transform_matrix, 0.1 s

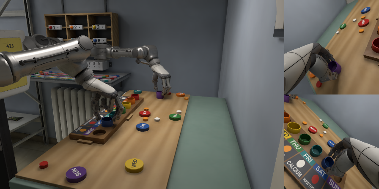R 604 -10 922, 0 0 -100, 96 29 0, 40, tips 14 21 134, 26 78 136, 7 78 135, -11 47 60. L 688 434 904, 0 0 -100, -87 49 0, 36, tips 14 -24 134, 26 -76 135, 7 -76 135, -11 -44 68. Base. Camera 948 -630 1208, -31 91 -28, 95 32 0
right matrix: -0.291 0.957 -0.001 0.604 0.957 0.291 0.001 -0.010 0.001 0.000 -1.000 0.922; gripper: 0.040; thumb: 0.014 0.021 0.134; index: 0.026 0.078 0.136; middle: 0.007 0.078 0.135; ring: -0.011 0.047 0.060
left matrix: -0.491 -0.871 0.003 0.688 -0.871 0.491 -0.004 0.434 0.002 -0.004 -1.000 0.904; gripper: 0.036; thumb: 0.014 -0.024 0.134; index: 0.026 -0.076 0.135; middle: 0.007 -0.076 0.135; ring: -0.011 -0.044 0.068
base: 0.000 0.000 0.000

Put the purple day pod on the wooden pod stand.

right matrix: -0.266 0.964 0.007 0.605 0.964 0.266 0.000 -0.023 -0.002 0.007 -1.000 0.960; gripper: 0.052; thumb: 0.013 0.016 0.134; index: 0.026 0.084 0.136; middle: 0.007 0.084 0.135; ring: -0.011 0.044 0.067
left matrix: -0.483 -0.875 0.002 0.686 -0.875 0.483 -0.005 0.420 0.004 -0.004 -1.000 0.919; gripper: 0.020; thumb: 0.015 -0.035 0.132; index: 0.025 -0.070 0.134; middle: 0.007 -0.069 0.133; ring: -0.011 -0.044 0.065
